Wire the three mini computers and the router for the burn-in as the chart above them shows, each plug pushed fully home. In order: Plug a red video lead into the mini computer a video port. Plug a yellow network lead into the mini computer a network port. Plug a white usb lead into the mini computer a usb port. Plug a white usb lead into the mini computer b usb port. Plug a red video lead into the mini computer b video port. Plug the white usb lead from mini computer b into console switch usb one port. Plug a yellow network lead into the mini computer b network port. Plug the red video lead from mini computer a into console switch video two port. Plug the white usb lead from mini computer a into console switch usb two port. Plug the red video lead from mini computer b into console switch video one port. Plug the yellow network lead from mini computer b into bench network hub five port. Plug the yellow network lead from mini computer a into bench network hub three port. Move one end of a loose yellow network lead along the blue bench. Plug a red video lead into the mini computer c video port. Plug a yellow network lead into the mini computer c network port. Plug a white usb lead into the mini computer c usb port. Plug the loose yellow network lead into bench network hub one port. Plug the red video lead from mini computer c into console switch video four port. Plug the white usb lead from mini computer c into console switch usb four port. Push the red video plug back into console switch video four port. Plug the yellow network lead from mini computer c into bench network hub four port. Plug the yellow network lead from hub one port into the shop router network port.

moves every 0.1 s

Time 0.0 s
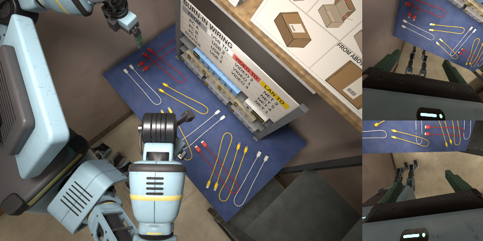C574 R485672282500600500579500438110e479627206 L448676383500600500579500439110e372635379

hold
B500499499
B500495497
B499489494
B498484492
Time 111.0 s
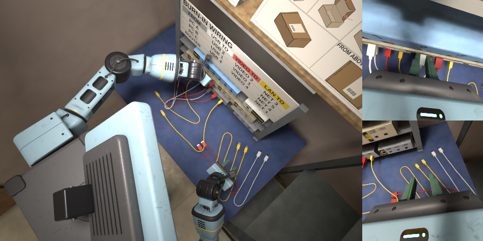C574 R554756276558564550565500424033e522750177 L531760385537588531564500423014e437692362

L502500503
L499500500502500498511
hold
L499500499
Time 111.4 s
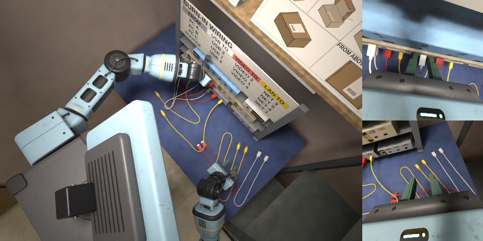C574 R555756276558564550565500424033e522750177 L531760385538587532564500423025e435692363

hold
L498499500500499500506
L488494500500496500500
L475488501500492500500
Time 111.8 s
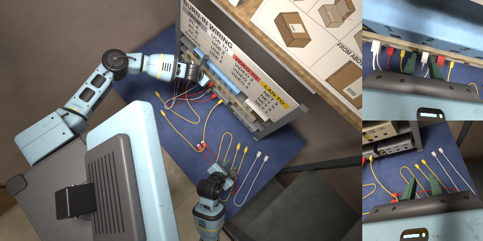C574 R555756276558564550565500424033e522750177 L528758385537587534567500426032e433691364

L459487508500484500500e470487514
L446490517500476500500e465488515
L442495523500472500500e464493513
L441500526499472500500e466497510
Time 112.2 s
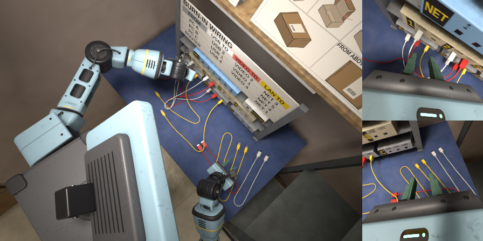C574 R554756276558564550565500424033e522750176 L505755392524586544588500453031e419687370

L442502528499472500500e467498507
L442504529500472500500e470500505
L443508529500473501500e472503504
L444509529500473501500e474503503
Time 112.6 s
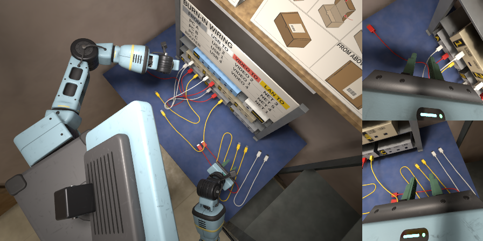C574 R554756276558564550565500424033e522750176 L481757405504587550600500492031e406686372

L444510529500473500500e475503502
L444511529500473500500e477504501
L445514529500474501500e480505500
L447516529500474501500e484506499
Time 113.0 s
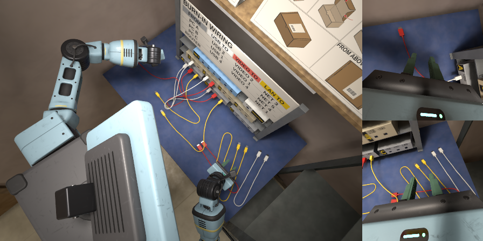C574 R554756276558564550565500424033e522750177 L457762417484587547595500531031e396688373

L448519528500474500500e487507498
L449523527500475500500e491509498
L452529525500477500500e497513498
L458534522500480500500e503516498
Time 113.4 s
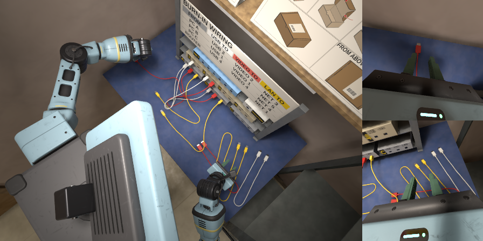C574 R554756276558564550565500424033e522750176 L438772427470587540580500560031e392692372

L473532516500488500500
L486528508
L496516503
L499505501
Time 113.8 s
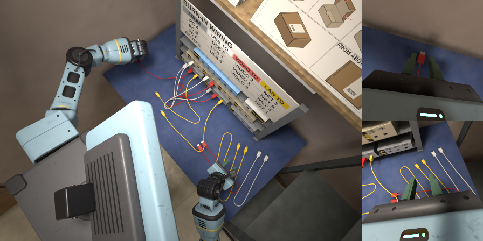C574 R554756276558564550565500424033e522750176 L430783432466587536573501568031e394698371

hold
hold
L500508500
L499516501501501500500
L500518500
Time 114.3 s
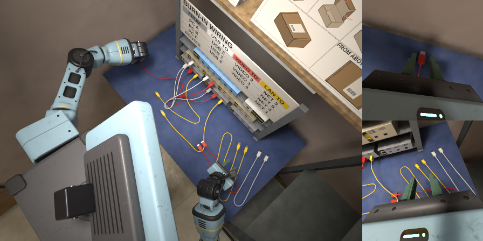C574 R554756276558564550565500424033e522750176 L430786432466587537574500568031e395700371

L500515500
L500509500
L500505500500500500468
hold
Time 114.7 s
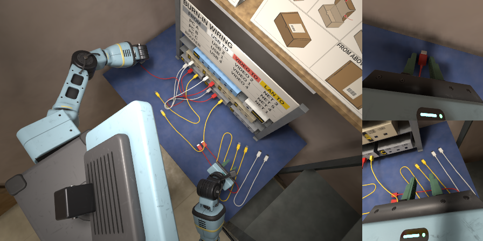C574 R554756276558564550565500424033e522750176 L430791432466586537574500568030e397703370

hold
hold
L501499500
L505489498500503500500
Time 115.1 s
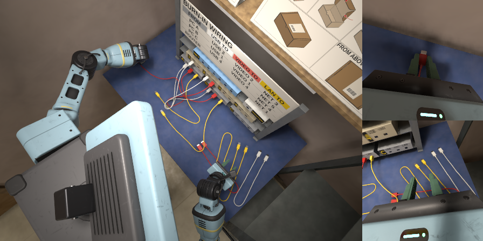C574 R554756276558564550565500424033e522750176 L430791432466586537574500567018e397703370

L511476495499507500500
L523467488499516500500
L534464481500524500500e486477504
L542466477500528500500e491479504
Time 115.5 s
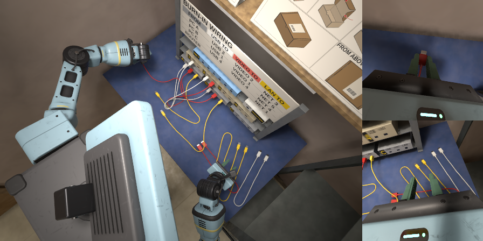C574 R554756276558564550565500424033e522750176 L437780428473587542584500554018e391695371

L546470475500529500500e496484503
L548475474500530500500e501489502
L550475474500530500500e505490501
L551478473499530500500e510491501
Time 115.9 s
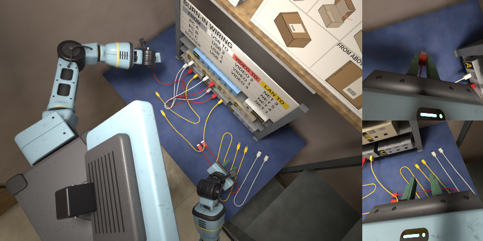C574 R554756276558564550565500424033e522750177 L457768417494586550599500512018e391689372

L551481472500530500500e513492501
L553483472500530500500
L553485472500530500500
L554487473500530500500
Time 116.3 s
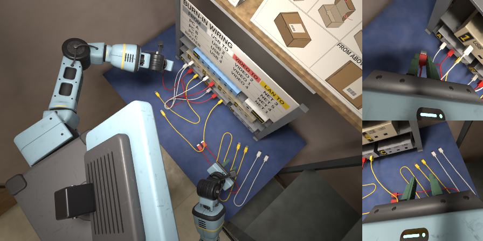C574 R554756276558564550565500424033e522750177 L482759404518587547593500463018e398687373

L556490474500530500500e527496499
L557496476500530500500e532497497
L554502480500528500500e534502495
L542508489500517499500e530506493
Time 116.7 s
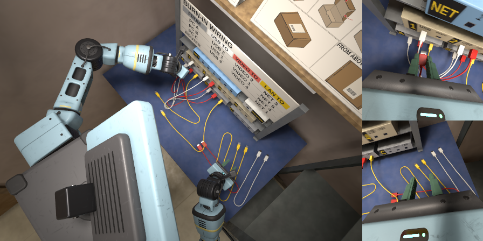C574 R554756276558564550565500424033e522750177 L506756394536587534568501427019e412686371

L527514497500507500500
L513511501
hold
hold
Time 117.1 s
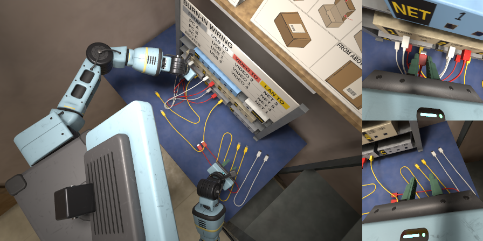C574 R554756276558564550565500424033e522750176 L513761393538587532564501423019e419689369

hold
hold
hold
L500500501
hold
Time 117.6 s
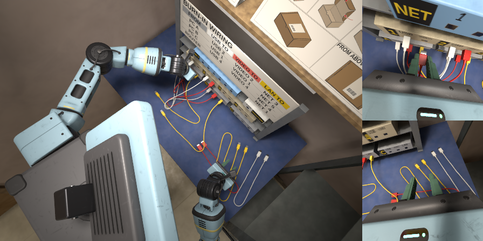C574 R554756276558564550565500424033e522750176 L513760393538587532564501423019e419689369

hold
hold
L503500506500500499500
L506500511
L508500511
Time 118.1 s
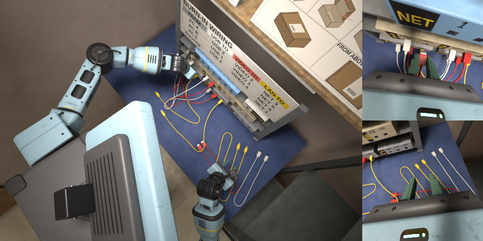C574 R554756276558564550565500424033e522750176 L514760396539586532564500423019e420689369

L508500508
L506500505
L504499504
L504499503
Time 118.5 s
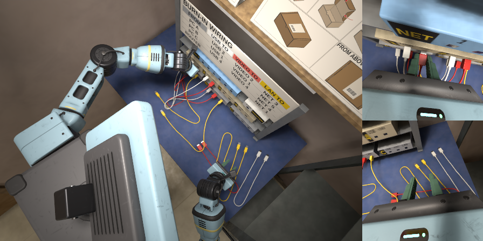C574 R554756276558564550565500424033e522750176 L517760398539586532564500423019e423690368

L504500503
L506500504
L508500506
L509500508
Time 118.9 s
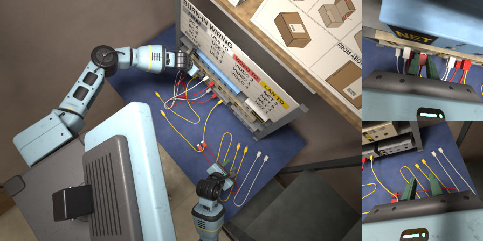C574 R554756276558564550565500424033e522750176 L517760398537587532564500423019e424690367

L511500510
L514500512
L515500513
hold
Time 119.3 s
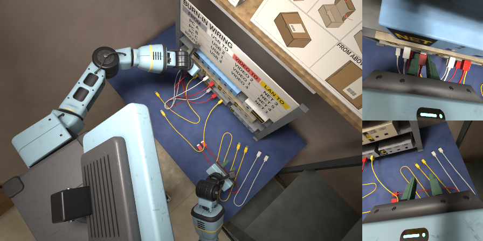C574 R553756275558564550565500424033e522750176 L517760398535588530565500424019e426690367

L516501514
hold
L514501512
hold
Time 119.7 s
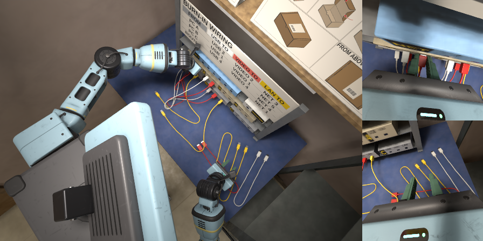C574 R554756276558564550565500424033e522750176 L519760400537588531564500423019e427691367

L509500509
L510500510
hold
L510500510
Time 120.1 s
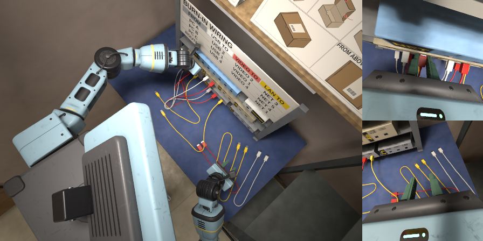C574 R554756275558564550565500424033e522750176 L519760400537588531564500423019e427691366

hold
hold
L502501502
L494501494e486495507
L487501486
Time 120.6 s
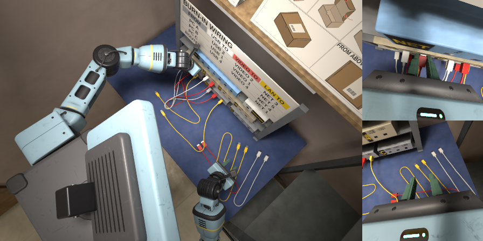C574 R555757276558565550565500424033e522750176 L519760399539586533564500423018e424690368

L482501479
L487500485499500501500
hold
hold
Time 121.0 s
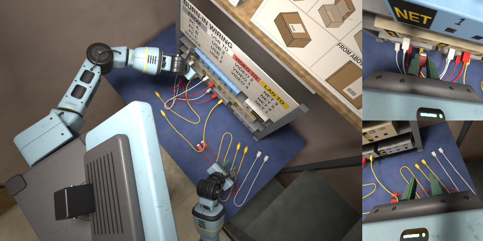C574 R554756276558564550565500424033e522750176 L514760394538587532564500423018e419689369

hold
hold
hold
L501500502
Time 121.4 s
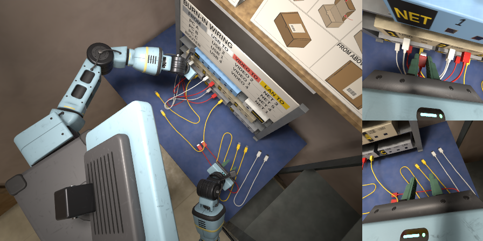C574 R554756276558564550565500424033e522750177 L514760394538587532564500423018e420689369

L503501504
L503501505
L503501505
L503501505500500501500
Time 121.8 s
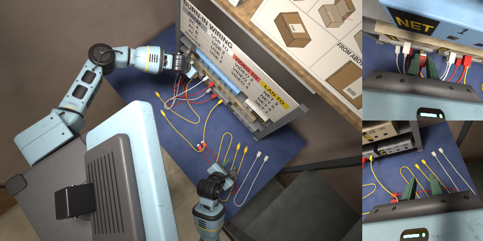C574 R554756276558564550565500424033e522750177 L515761396538587532564500423018e421689369

L503501504
L504500504
L504500504
L504500504
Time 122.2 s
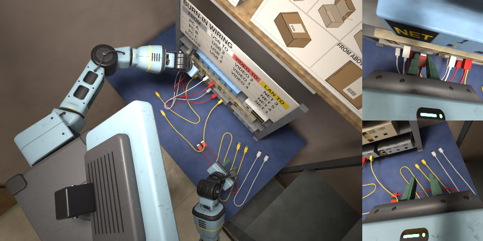C574 R554756276558564550565500424033e522750177 L517761398537587532564501423018e423690368

L504500503
L504500503
L504500503
L504500504
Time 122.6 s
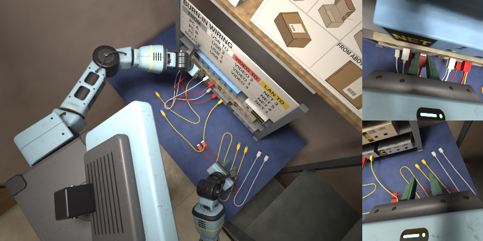C574 R554756276558564550565500424033e522750177 L518761399537587532564500423018e425691367

L505500506
L507500507
L501501501500500500500
L501501501501500499500
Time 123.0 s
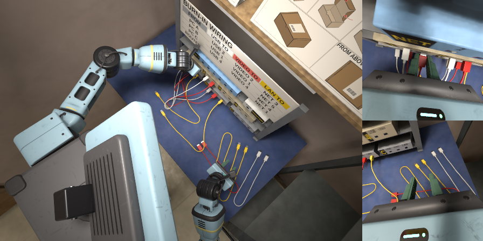C574 R554756276558564550565500424033e522750176 L518761399536588531564501423018e426691367

hold
hold
hold
hold
L499498501500500499500
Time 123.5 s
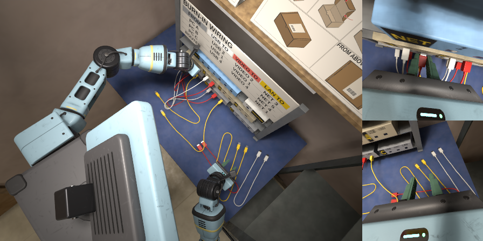C574 R554756276558564550565500424033e522750177 L518761399536588531564501424018e425691367

L498497499
hold
L499499499
L499500500
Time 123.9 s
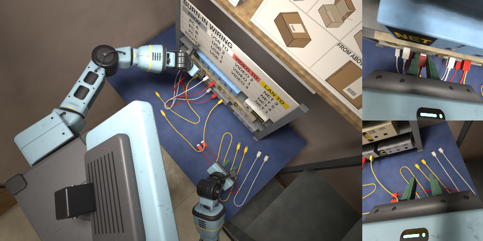C574 R554756276558564550565500424033e522750177 L517760398537587532564500424018e424690368

hold
hold
hold
hold
L500500499
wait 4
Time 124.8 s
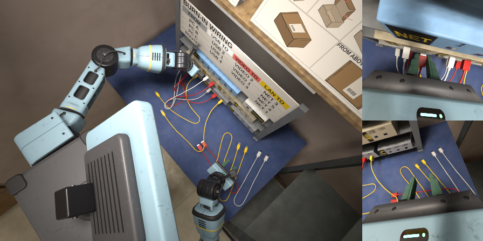C574 R554756276558564550565500424033e522750177 L517761398537587531564500424018e424690368

L501498501501500499500
hold
L500499500
L500500500500500499500
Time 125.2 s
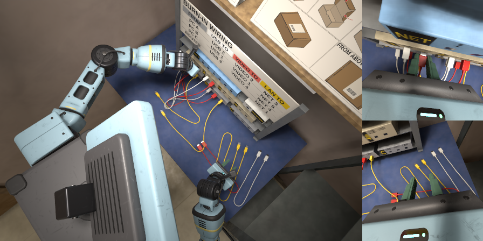C574 R554756276558564550565500424033e522750177 L517760398538587532564500424018e423690368

L501500501
L503500503
L504500503
L504500503
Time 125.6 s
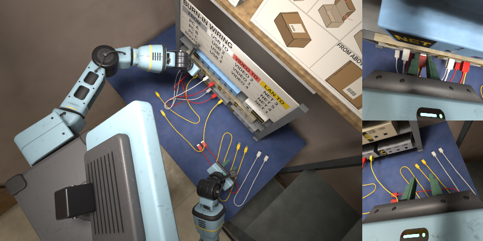C574 R554756276558564550565500424033e522750177 L518760399538587532564500423018e424691368

L505499504
L506499506
L507499507
L508499507501500499500
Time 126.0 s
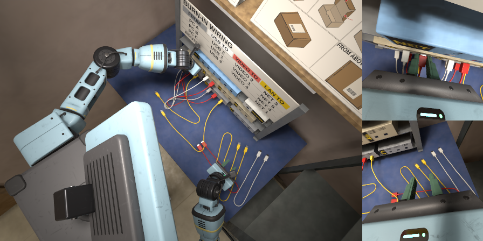C574 R554756276558564550565500424033e522750177 L519760400538587531564500423018e426691367

L501501501500500500500
L500500500501500499500
L500500500
hold
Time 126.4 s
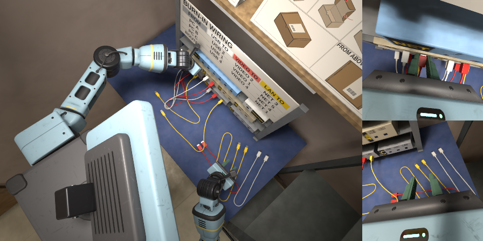C574 R554756276558564550565500424033e522750177 L519760400538587532564500423018e425691367

hold
hold
L506499506
L511499510501500500500
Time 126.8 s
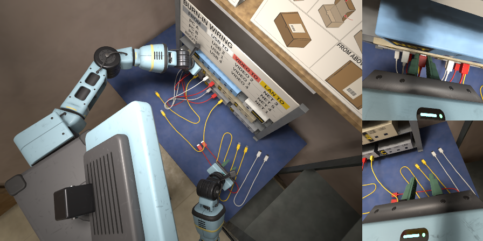C574 R554756276558564550565500424033e522750177 L519760400537588531564500423018e426691367

L512499511
hold
hold
hold
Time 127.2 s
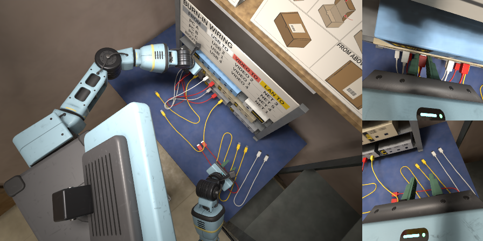C574 R554756275558564550565500424033e522750177 L519760400536588530564500423018e427692366

L506499506
L501499502503500497510
L500499501502500498508
hold
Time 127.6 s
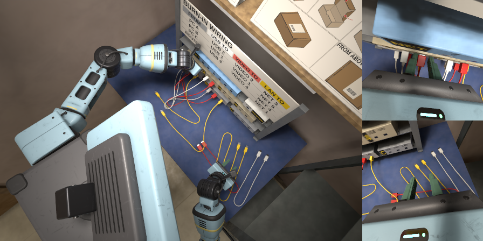C574 R555756276558564550565500424033e522750177 L519760399537587531564500423026e426691367

hold
L500500502
L498500500
L495500498
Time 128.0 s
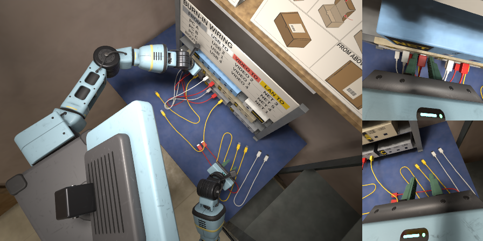C574 R554756276558564550565500424033e522750177 L519760400538587532564500423026e425691367

hold
hold
hold
L500500500500500500473
hold
